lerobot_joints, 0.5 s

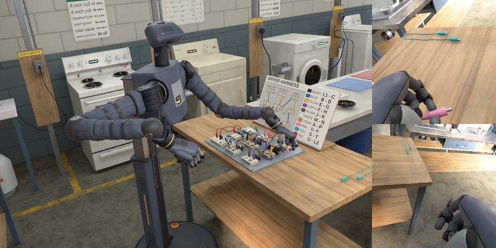R joints 99 121 -95 122 112 -60 -7, 319 -431 273, -6 34 -94, 98 17 0, 13, tips 17 27 107, 17 67 108, 7 43 74, -10 40 66, -21 40 59. L joints 32 20 -32 83 24 -61 40, 640 130 60, 4 -29 -96, -100 -8 -1, 1, tips 18 -35 106, 19 -56 108, 7 -45 63, -10 -41 57, -22 -42 51. Torso joints 820. Base. Camera 701 -1415 865, -34 86 -38, 94 33 -8
{"right_j1.pos": 99.2, "right_j2.pos": 120.8, "right_j3.pos": -95.4, "right_j4.pos": 122.4, "right_j5.pos": 111.9, "right_j6.pos": -60.3, "right_j7.pos": -7.1, "right_grip.pos": 14, "right_thumb_x.pos": 17.2, "right_thumb_y.pos": 27.2, "right_thumb_z.pos": 106.8, "right_index_x.pos": 17.2, "right_index_y.pos": 67.4, "right_index_z.pos": 107.6, "right_middle_x.pos": 6.7, "right_middle_y.pos": 43.1, "right_middle_z.pos": 74.1, "right_ring_x.pos": -9.8, "right_ring_y.pos": 39.9, "right_ring_z.pos": 65.8, "right_little_x.pos": -21.1, "right_little_y.pos": 39.5, "right_little_z.pos": 59.3, "left_j1.pos": 32.3, "left_j2.pos": 20.0, "left_j3.pos": -32.4, "left_j4.pos": 83.1, "left_j5.pos": 24.1, "left_j6.pos": -61.5, "left_j7.pos": 39.8, "left_grip.pos": 1, "left_thumb_x.pos": 17.7, "left_thumb_y.pos": -34.7, "left_thumb_z.pos": 106.2, "left_index_x.pos": 18.6, "left_index_y.pos": -55.7, "left_index_z.pos": 107.9, "left_middle_x.pos": 6.8, "left_middle_y.pos": -45.0, "left_middle_z.pos": 62.9, "left_ring_x.pos": -9.5, "left_ring_y.pos": -41.3, "left_ring_z.pos": 56.6, "left_little_x.pos": -21.7, "left_little_y.pos": -41.6, "left_little_z.pos": 51.2, "t1.pos": 819.8, "forward.pos": 0.0, "left.pos": 0.0, "turn_left.pos": 0.0}

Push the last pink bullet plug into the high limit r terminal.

{"right_j1.pos": 99.2, "right_j2.pos": 120.8, "right_j3.pos": -95.4, "right_j4.pos": 122.5, "right_j5.pos": 111.8, "right_j6.pos": -60.2, "right_j7.pos": -7.0, "right_grip.pos": 14, "right_thumb_x.pos": 16.9, "right_thumb_y.pos": 26.9, "right_thumb_z.pos": 106.2, "right_index_x.pos": 17.2, "right_index_y.pos": 67.3, "right_index_z.pos": 107.5, "right_middle_x.pos": 6.6, "right_middle_y.pos": 43.7, "right_middle_z.pos": 73.9, "right_ring_x.pos": -9.8, "right_ring_y.pos": 39.8, "right_ring_z.pos": 65.7, "right_little_x.pos": -20.9, "right_little_y.pos": 39.6, "right_little_z.pos": 59.3, "left_j1.pos": 33.6, "left_j2.pos": 38.8, "left_j3.pos": -35.9, "left_j4.pos": 101.7, "left_j5.pos": 35.9, "left_j6.pos": -70.4, "left_j7.pos": 19.0, "left_grip.pos": 1, "left_thumb_x.pos": 20.7, "left_thumb_y.pos": -56.7, "left_thumb_z.pos": 92.2, "left_index_x.pos": 23.6, "left_index_y.pos": -34.7, "left_index_z.pos": 93.0, "left_middle_x.pos": 6.8, "left_middle_y.pos": -45.1, "left_middle_z.pos": 62.8, "left_ring_x.pos": -10.6, "left_ring_y.pos": -42.8, "left_ring_z.pos": 55.6, "left_little_x.pos": -21.2, "left_little_y.pos": -41.0, "left_little_z.pos": 51.8, "t1.pos": 820.2, "forward.pos": 0.0, "left.pos": 0.0, "turn_left.pos": 0.0}
